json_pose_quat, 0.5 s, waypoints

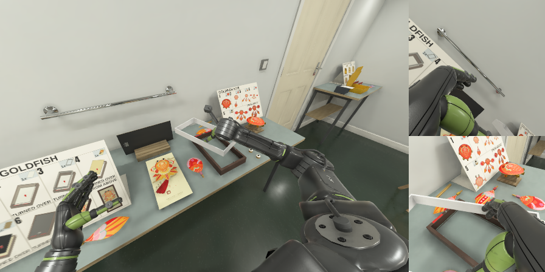R 560 -331 190, 55 25 -79, 37 -93 -4, 96, tips 13 -11 122, 21 120 114, 5 113 118, -12 122 112, -29 120 90. L 423 107 255, 47 -88 10, -83 -48 -29, 96, tips 15 12 123, 21 -106 124, 4 -106 125, -13 -107 122, -28 -104 102. Base. Camera 98 -42 603, 70 -37 -60, -47 -88 0
{"right": {"position": [0.560, -0.331, 0.190], "rotation": [0.079, -0.931, -0.172, -0.311], "gripper": 0.096, "thumb": [0.013, -0.011, 0.122], "index": [0.021, 0.120, 0.114], "middle": [0.005, 0.113, 0.118], "ring": [-0.012, 0.122, 0.112], "little": [-0.029, 0.120, 0.090]}, "left": {"position": [0.423, 0.107, 0.255], "rotation": [0.282, 0.519, -0.426, 0.685], "gripper": 0.096, "thumb": [0.015, 0.012, 0.123], "index": [0.021, -0.106, 0.124], "middle": [0.004, -0.106, 0.125], "ring": [-0.013, -0.107, 0.122], "little": [-0.028, -0.104, 0.102]}, "base": [0.000, 0.000, 0.000]}

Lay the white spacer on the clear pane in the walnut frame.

{"right": {"position": [0.575, -0.395, 0.116], "rotation": [0.041, -0.950, -0.011, -0.310], "thumb": [0.015, -0.029, 0.113], "index": [0.021, 0.123, 0.113], "middle": [0.004, 0.124, 0.114], "ring": [-0.012, 0.125, 0.109], "little": [-0.029, 0.120, 0.089]}, "left": {"rotation": [0.282, 0.518, -0.426, 0.686]}}
